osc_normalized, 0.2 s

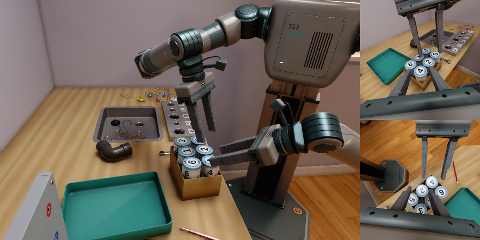R 546 -194 169, -5 31 -95, 99 -12 -10, 58. L 594 -133 140, -5 -82 -57, -100 6 0, 60. Camera 1148 5 535, -80 -38 -46, -46 89 6

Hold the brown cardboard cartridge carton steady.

[0.016, 0.010, -0.033, -0.215, -0.054, 0.062, 0.09, 0.000, 0.000, 0.000, -0.005, 0.002, 0.001, 0.07]
